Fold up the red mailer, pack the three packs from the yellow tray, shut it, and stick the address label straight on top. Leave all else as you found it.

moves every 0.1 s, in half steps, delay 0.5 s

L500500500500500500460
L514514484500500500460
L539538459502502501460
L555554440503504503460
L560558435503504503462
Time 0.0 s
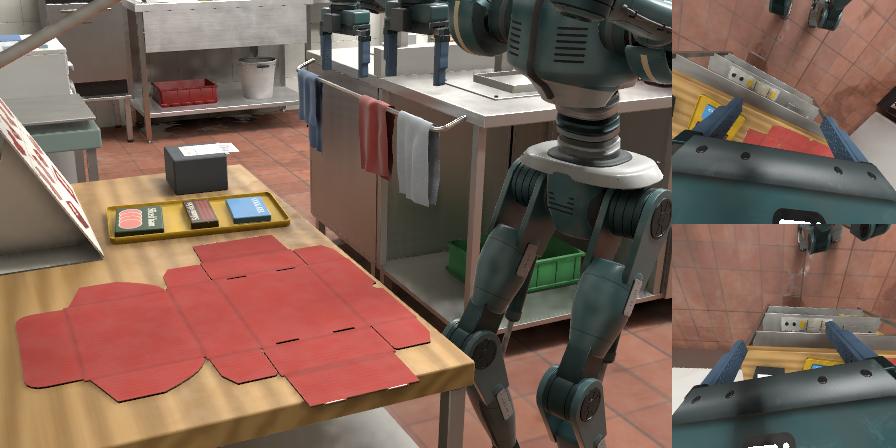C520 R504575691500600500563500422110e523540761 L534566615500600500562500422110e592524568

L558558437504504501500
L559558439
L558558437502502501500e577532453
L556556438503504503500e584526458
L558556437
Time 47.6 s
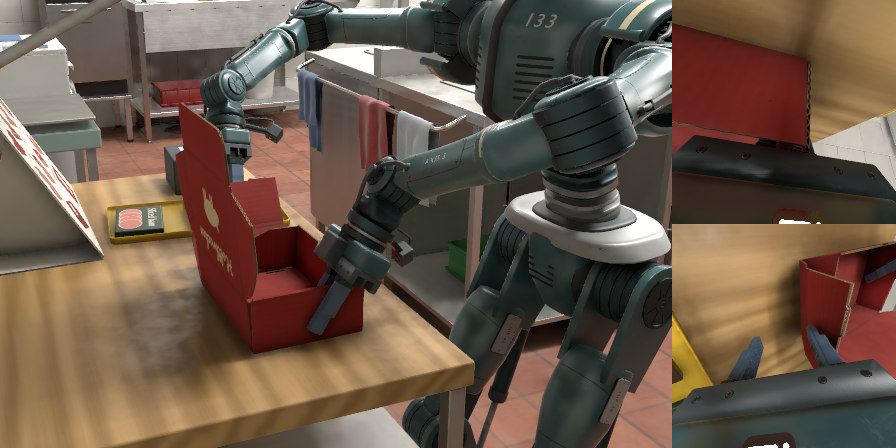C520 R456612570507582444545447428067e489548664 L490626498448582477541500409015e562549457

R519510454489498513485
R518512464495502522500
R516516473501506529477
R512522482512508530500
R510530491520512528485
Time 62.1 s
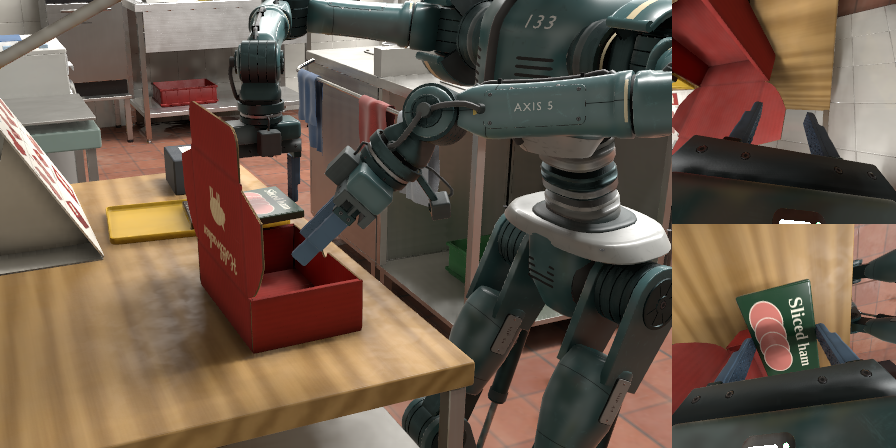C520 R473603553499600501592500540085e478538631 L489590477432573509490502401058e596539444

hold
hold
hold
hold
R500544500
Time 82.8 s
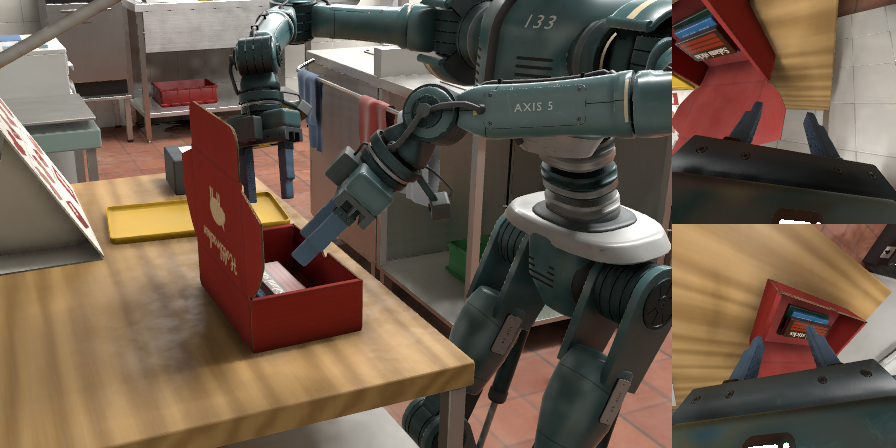C520 R473599553506592461581472448059e481542648 L489590477432573509489502401058e596539444

R418494503474580478500 L461502502499498502500
R422494485476578479500e485500481 L465502509
R432494476478572481500e477496469 L469500514
R458496480484548488500 L480500511499500502500
R483498490492522494500 L493500504
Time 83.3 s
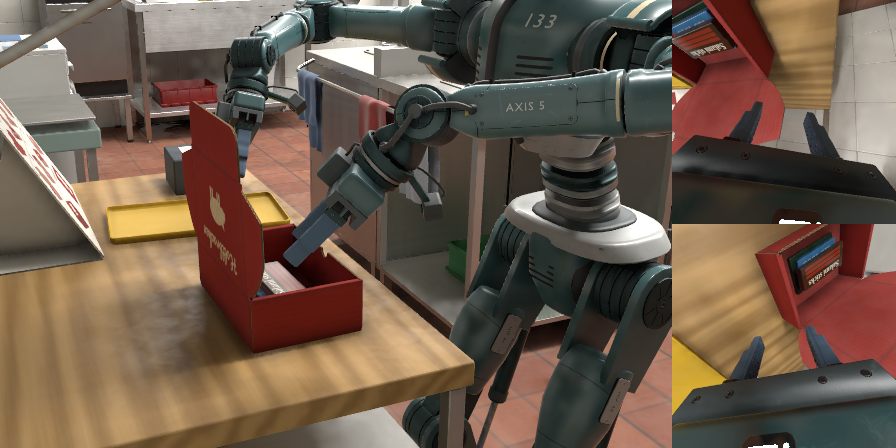C520 R459596565489581442527447420059e491545668 L487590476432573509489502401058e593538445

R496498499
hold
R500500500
hold
hold
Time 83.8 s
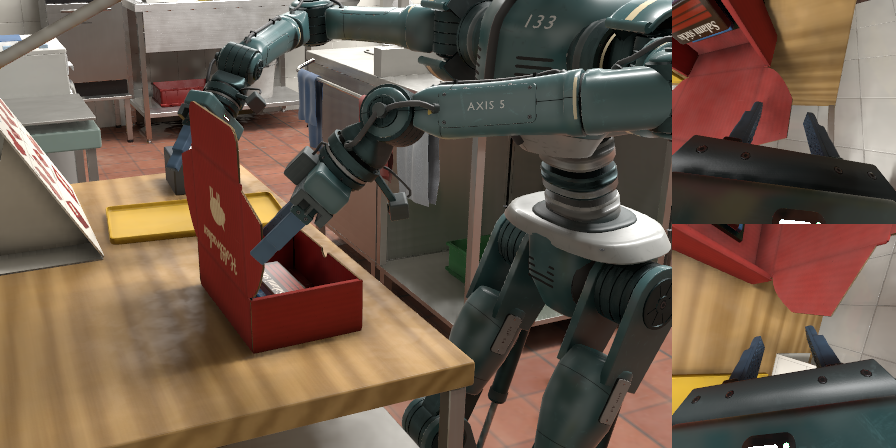C520 R439594563462572442461431439059e489546664 L477590478431572507490501400058e584539447

hold
R506498484 L493500512
R511498472500502500500 L486502526
R514498474 L491502527
R517500485 L500500523500500500496
R522500496 L511498518e502494499
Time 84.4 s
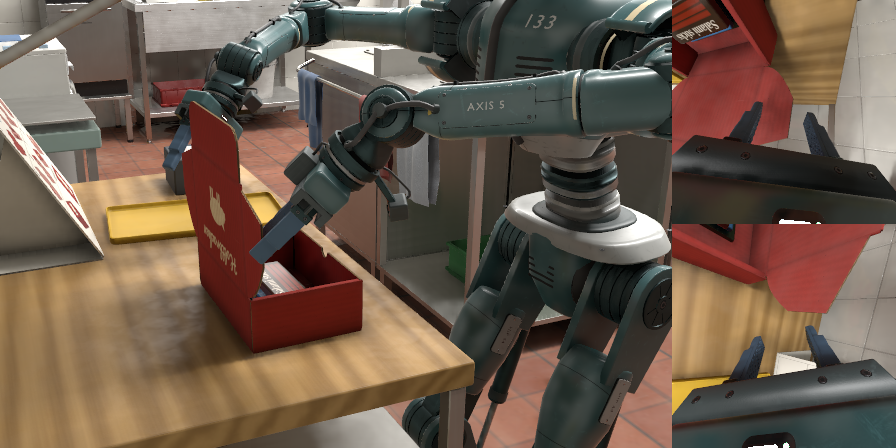C520 R438594563461572443459431441059e488546663 L477590479431572507490500400058e584539447

R527500501 L517498516501500498488e506492498
R535500499 L522498519501502496500e508492498
R544498495 L524498527500504494487e506492498
R547498492 L524500529499502490500e495488503
R545500488 L522502527501500487488
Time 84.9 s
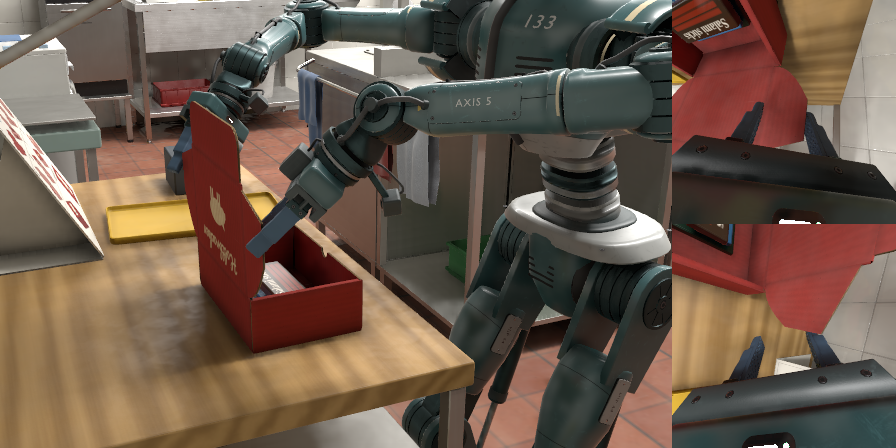C520 R442594558460572443458431442059e486546660 L476590483431572507491500400055e581539448

R544500485 L516506529500498485500
R542498479 L509510529498490486487
R539498475 L503508526499468488500
R534500473 L499506527501448489500
R524502471 L493504529502434493500e424482542
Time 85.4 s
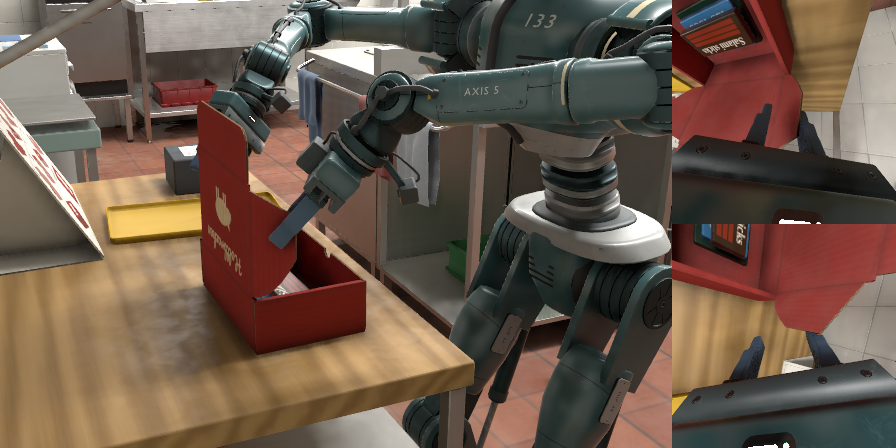C520 R451594559460572443458431442059e488546663 L482590488436576506491500400029e582537447

R514504476 L491502527501434498493
R508504483 L493500520500458500494
L496498509501484502495
hold
hold
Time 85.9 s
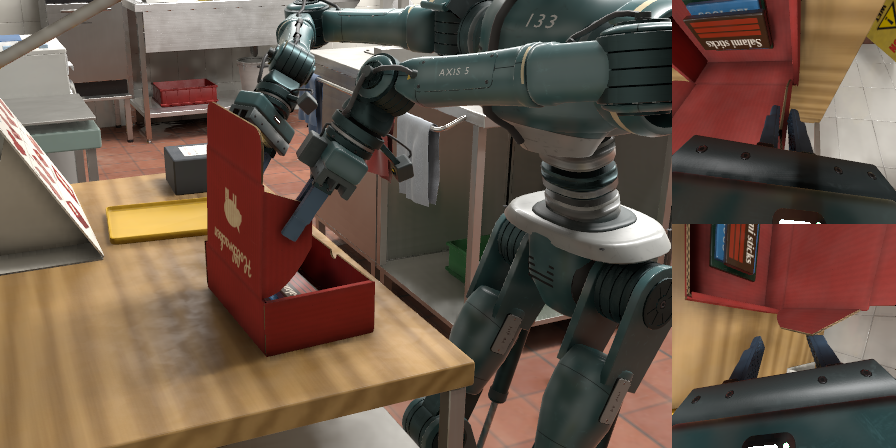C520 R460593553459571443458430442059e486547660 L484592493445583488520499402013e573534452

hold
R502502501 L502502501496500501500
R510508506502500506500 L509510504490500511500
R517516510504500514500e502506501 L518520508485500522500
R522524513505500519500e501510502 L525528510481500530500e498510499
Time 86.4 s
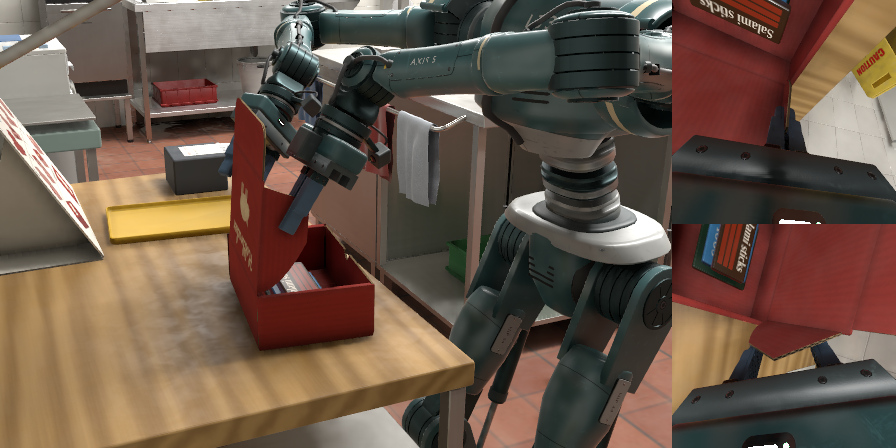C520 R462593551460572443458431442059e485547657 L483592497450583475544500410002e563532458

R520526513504502522500e499516498 L526532512477500533500e492530500
R518530514504504522500 L523538510474500534500e481548507
R518532512504504522500 L521542509474498534500e472554513
R517532508504504522500 L518546508475496531500e464554520
R517532504505504517500 L521556511477498524500
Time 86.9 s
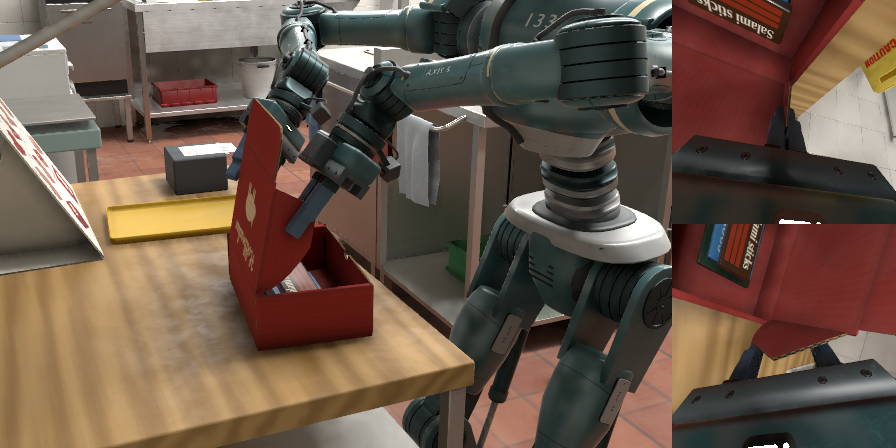C520 R464595552455570445463429440059e485548657 L485593498439574472544503410002e565533457

R516526500504500509500 L520558511484500510500
R515524496 L518558512
R491498496502500499500 L495498495503500495500
hold
R495496495502500501500
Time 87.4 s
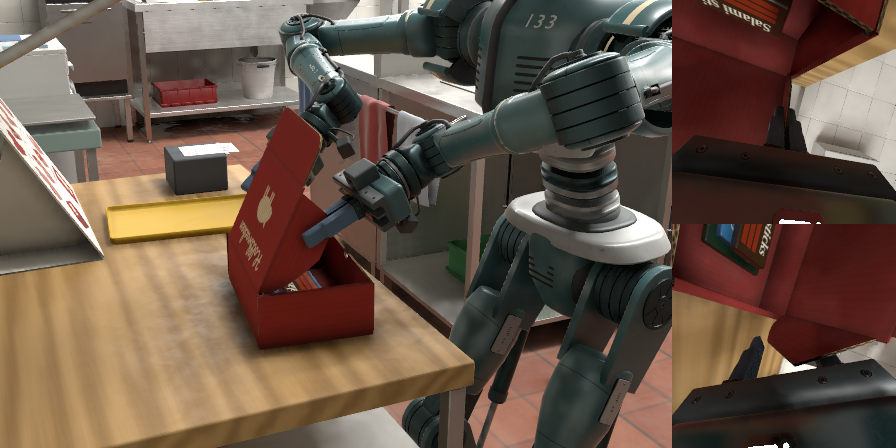C520 R467602556438560449476424440060e485554656 L489596499417540462544506410003e563543456

hold
hold
R502490508513500501500e499500496 L495500497500500492500e495484503
R503484520523502502500e492474486 L491496496502498483500
R502482524527502501500 L488492495502498477500
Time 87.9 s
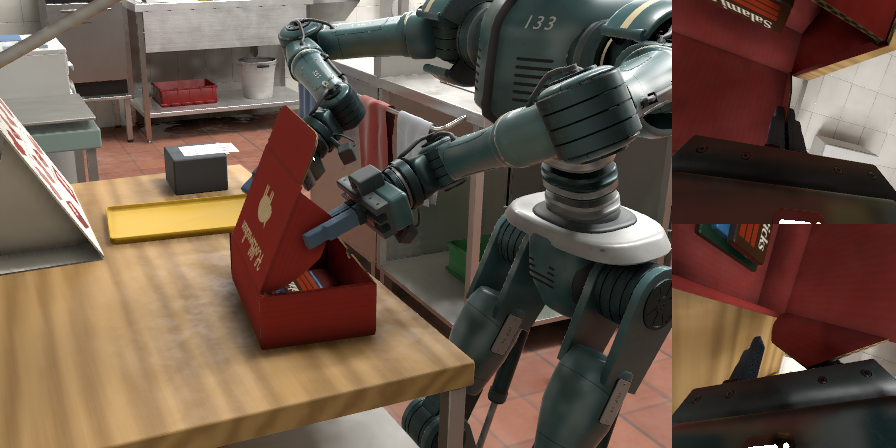C520 R467603556436558450476423441059e485556656 L489596499415535462543507410002e563546457

R500480525527502501500 L486492493504498474500
R503480526527502501500 L484492494505498472500
R503480526527502501500 L484492494503498472500
R502482522527502501500 L486496495503500479500
R501484520525502502500 L491498496502500483540
R502488514517502502500 L495500497499500490540
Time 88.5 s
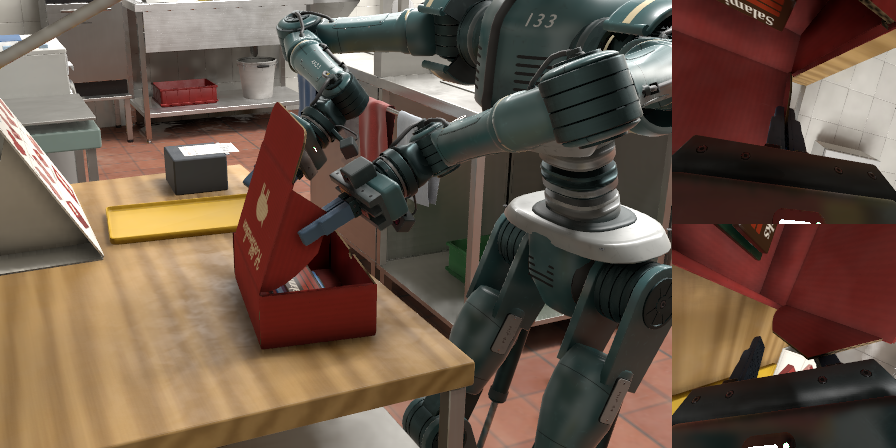C520 R468600559435563457476429433059e484551654 L488595499418543462544506410002e563542457

L499502498498500494540
L509500502503510489540e513484495
R498500501 L519502503507520480535
L525502502508524475500
L525504502506524476500
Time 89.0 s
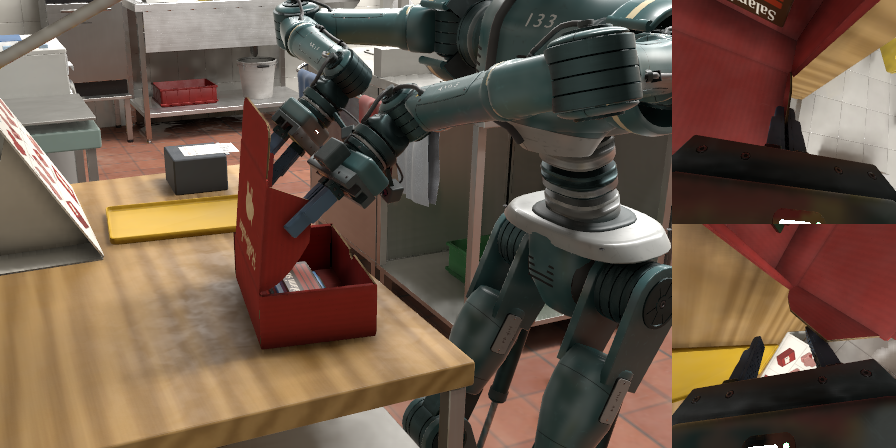C520 R468595566434571476475449418059e482546650 L484592498430562466545501411003e563536457

L515502502504516484500
L506502500502506493500
L502500499
hold
hold
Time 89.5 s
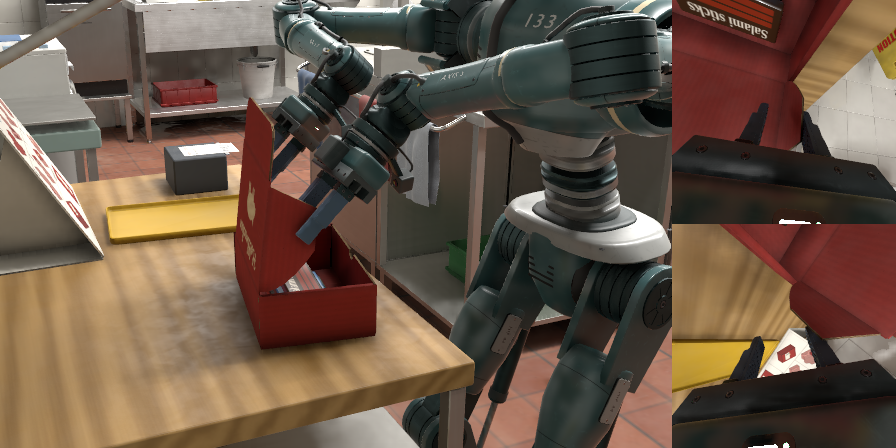C520 R468594567434572478475451416059e482545650 L487593498436573476534499406048e568532455

hold
R516506500498504507500 L502504499498500509474
R533510500495506514500e490510470 L506508498498498515460e505510497
R530508494 L506508498499498511460e503508497
R516502492499500504500 L501502502499500504460
R507502494 L498502501500500500462
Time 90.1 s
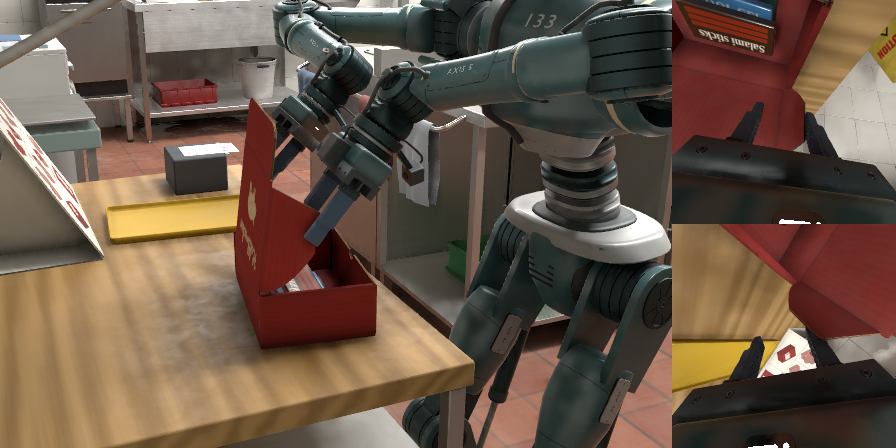C520 R468594567434571478475451416059e482545650 L489593498440578482527498404056e571531454

R503502495502500499500 L498500501499500498500
R502498491504500493500 L496498499502500493500
R502494485505500486500 L491498498503500489500
R507494478 L493498498501500489500
R512498474
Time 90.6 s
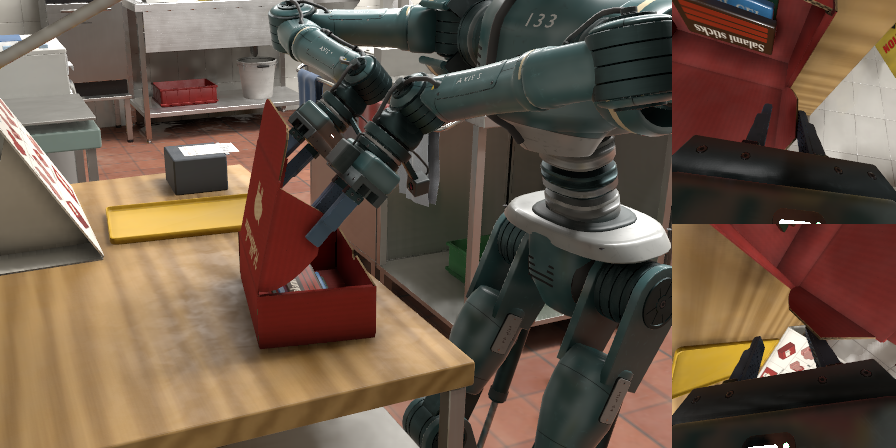C520 R473595566428566479476448418059e480546645 L490594498435573480528499404029e572532453

R514500476
R511500479
R506500484 L499504498
R504500491
R501500496
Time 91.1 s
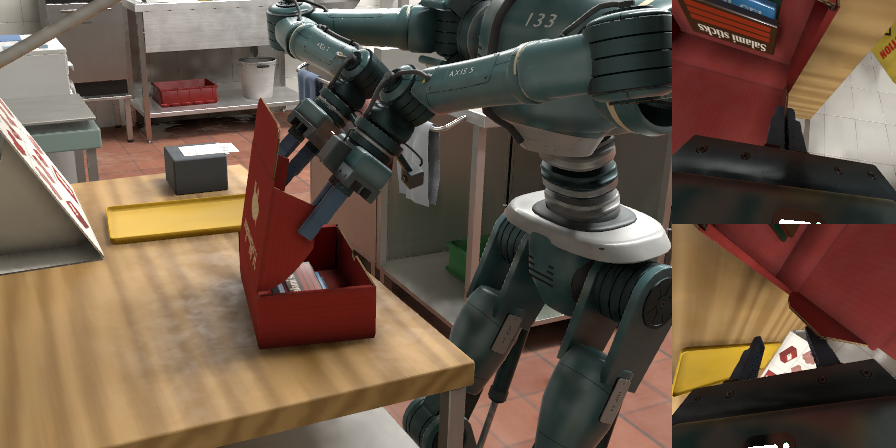C520 R474595564433571480473451417059e479546641 L489594498439577482528500404002e571531453

hold
hold
hold
hold
R512514505501502502500 L506510498494500510500
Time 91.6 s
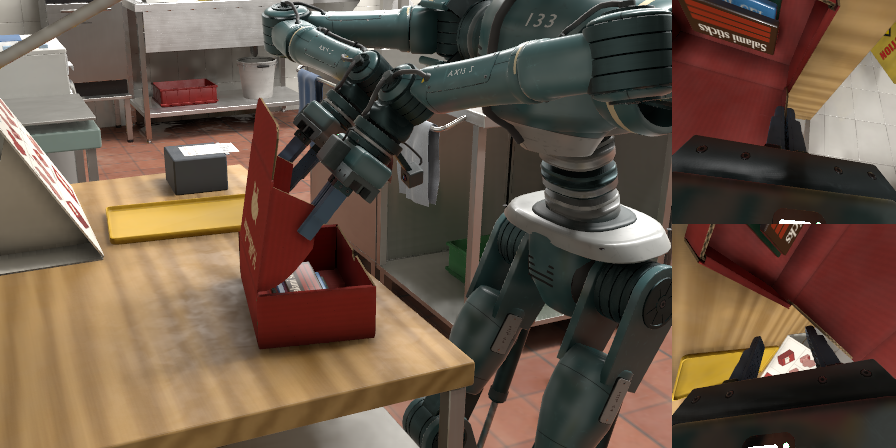C520 R477595559433571480472451417059e478546635 L489594498439577483527500404002e571531453

R525526510501504504500 L512516499491502523500
R527528508502500508500e498514476 L515520500489502530500
R518524506503494512500 L515520502490502532500
R514524505503492512500 L515520502488502534500
R512524505503494512500 L513520503488502534500e505550495
R511520503503496512500 L511518503488502532500
R509516502503496510500 L509516504491502527500
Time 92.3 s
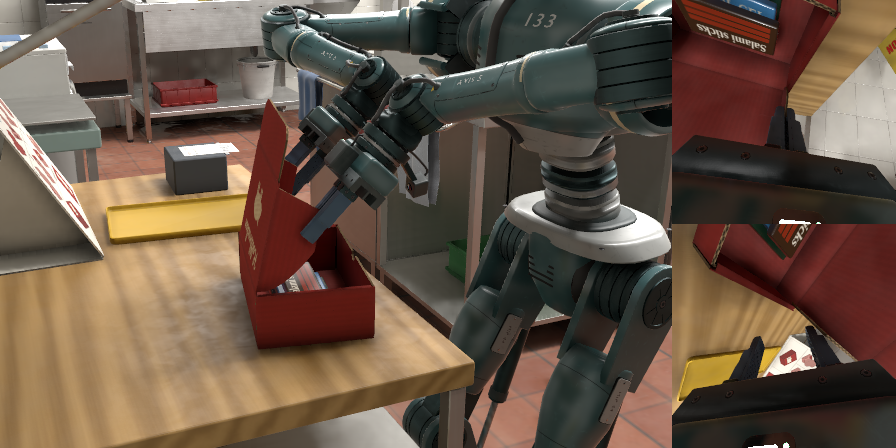C520 R479597559431570481472451418059e477548633 L490595498432571482527501404002e573534452

R504510501 L505510503492502518500
R502506499502498501500
L500498500497500503500
L500498500
hold
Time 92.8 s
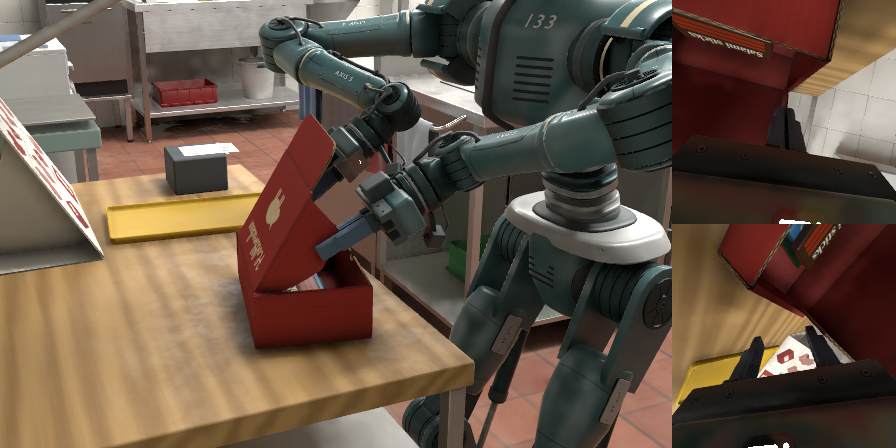C520 R483604561425563480481451415059e477553628 L494600499414546479524502403002e576547449

hold
R484488517491502488503
R466474529481502476500e514464610
R460460531476502473500
R464452522476500471500
R469446508478500471500
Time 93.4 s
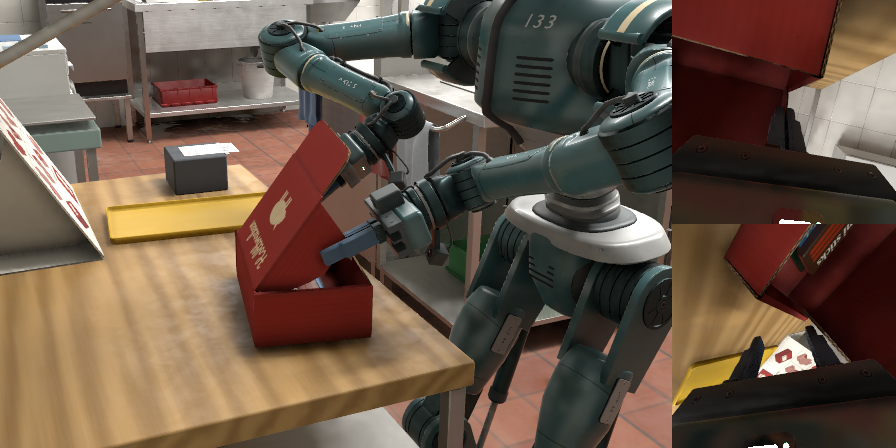C520 R484605561424561479484451414059e477554627 L495602499410539479523501403002e577551449

R473442499478502473500
R479438489478502473500
R483436482478502471500e518474530
R491438471476502471500e510476516
R497440464476502473500e502482501
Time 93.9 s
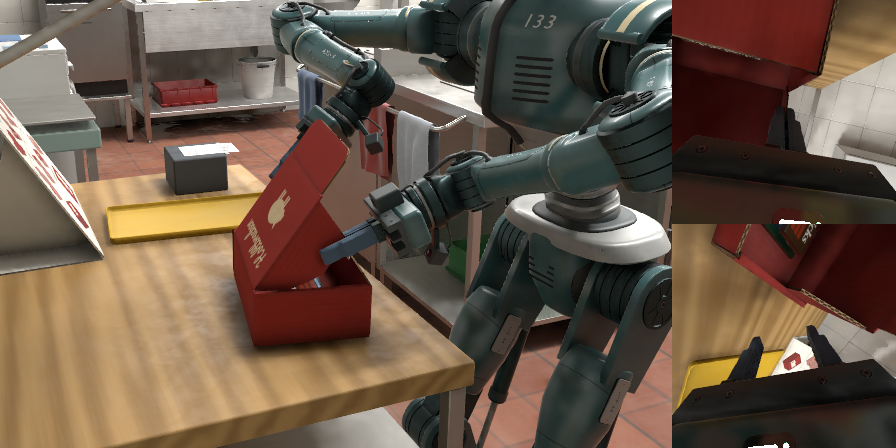C520 R476597566436571470473443423062e482546651 L495602499410538479523501403002e577551449

R505444455478500473500e495484489
R512450449478500473500
R518456444478502471500
R522462441476502471500
R527470437476502473500
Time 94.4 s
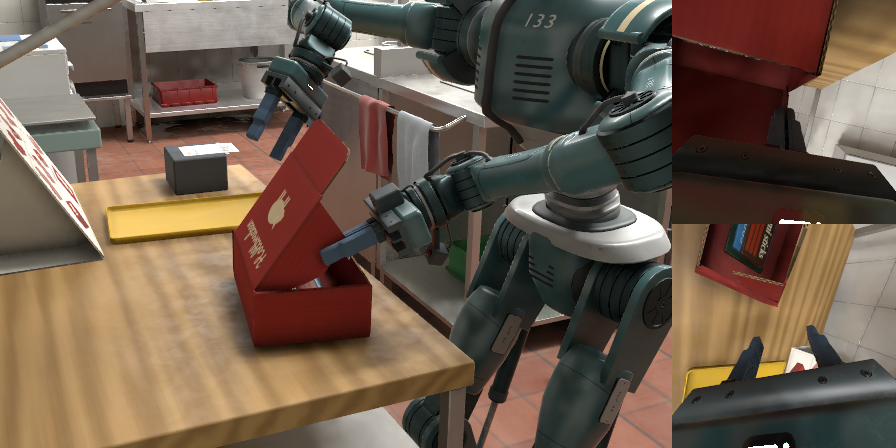C520 R471581563456577455456437436062e488540662 L495602499410538479523501403002e577551449

R533476436478500473500
R537482437478500473500
R537488437479502474500e485506467
R538494439485502483500e485498456
R537502445
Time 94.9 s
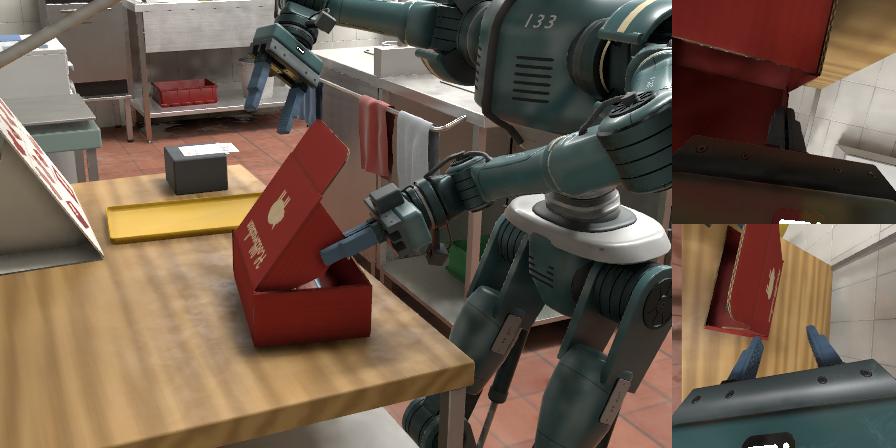C520 R475567549475575439438439450062e485537657 L495602499410538479523501403002e577551449

R533512467506502492500
R527522491513504486500
R524532504518504481500
R522540505518502475500
R519550503517500469500
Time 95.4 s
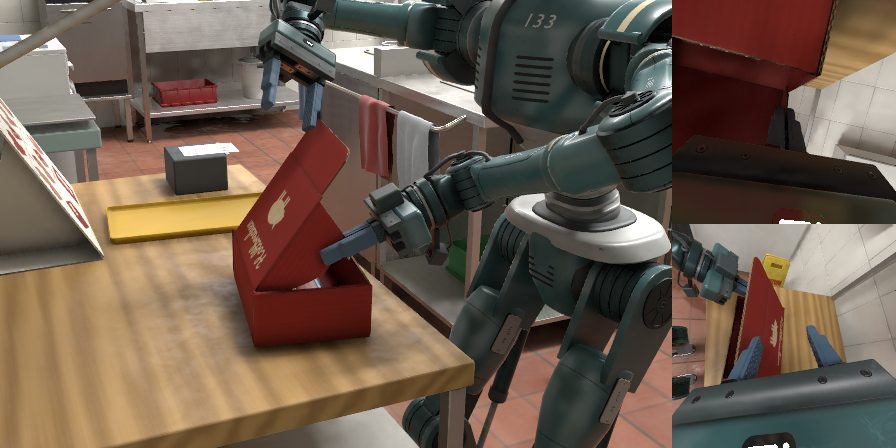C520 R484563532491567426425447461062e481538646 L495602499410539479523501403002e577551449

R513558503514498467500
R505560503512498468500
R498556501510496468500
R492550500508496469500
R488548501509498471496
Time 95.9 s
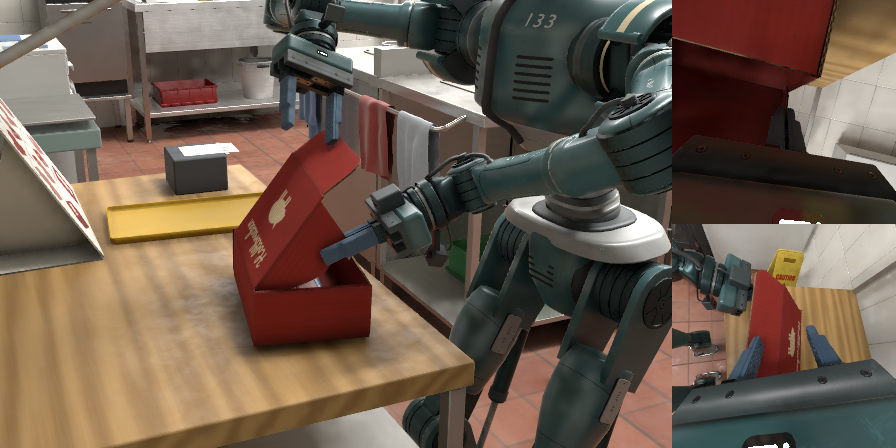C520 R491569528499575434417462458061e479538638 L495602499409537479523501403002e577552449

R482550503506498484500
R482550503504500501489e500510500
R486528502499500519500
R491526506497500530489
R495518505497500521500
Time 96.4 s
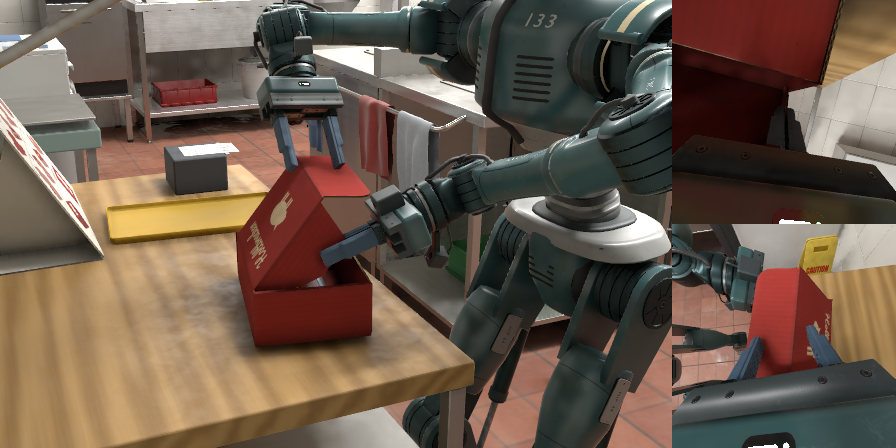C520 R493580528525577441411493454062e478546635 L495602499409537479523501403002e577552449

R500516506
R499516504504498501500
hold
hold
L500500500502500499514
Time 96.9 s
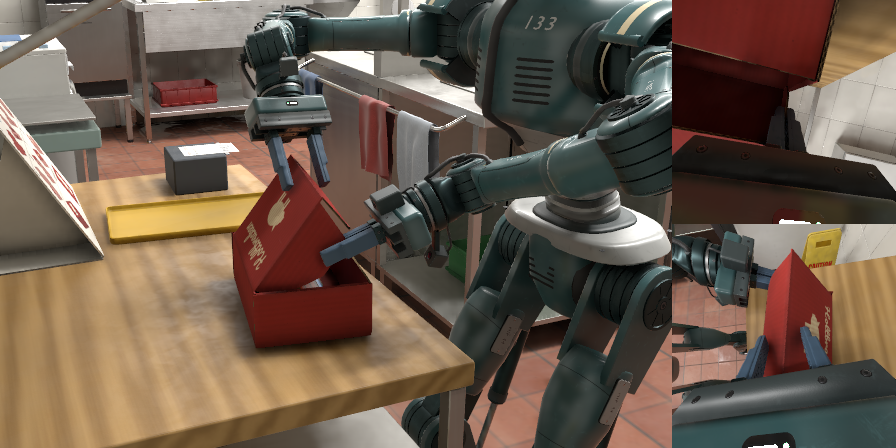C520 R489586527523577441412491454042e478548635 L495602499410537478523500403002e577552449

L502504501
L514508507e501504502
L528508513501500498500e504504499
L543502514503500489500e513488493
L551496507507500478500
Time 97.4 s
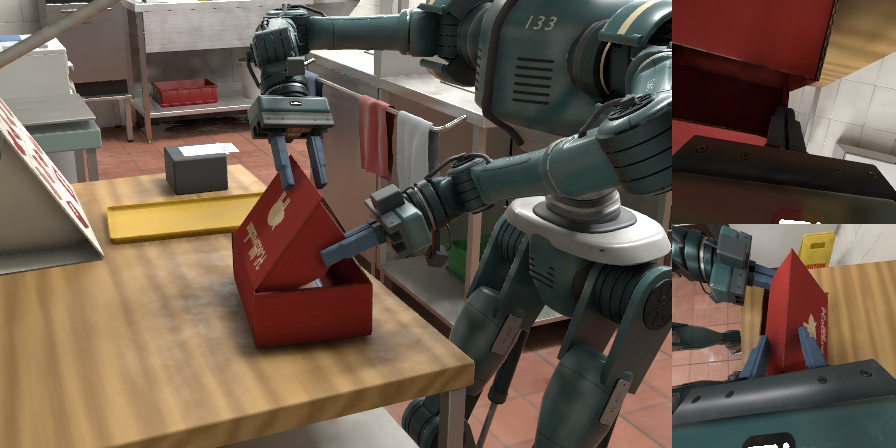C520 R489586527520577440412487454041e478548636 L495602499410537478523500403002e577552449

L548494496508500469500
R498510501501500502500 L540494486509500465514
R505516503499500511500 L529496461511498464500
R511526503497500521500 L522496434514498465500
R516532506497500528500 L519496421517498469500e592454487
